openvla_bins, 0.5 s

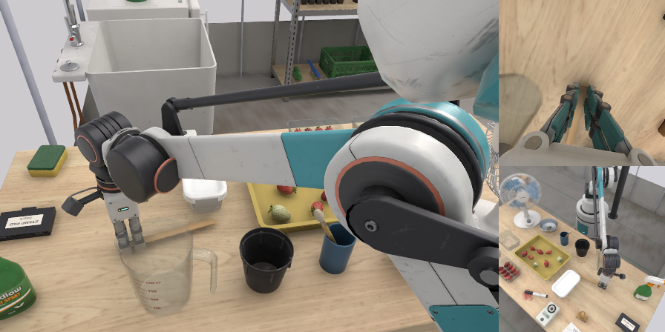R -243 149 782, -4 77 64, -39 -60 70, 17. Camera 655, 4 -77 -64

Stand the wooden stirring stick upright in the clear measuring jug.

137 74 66 79 102 145 14
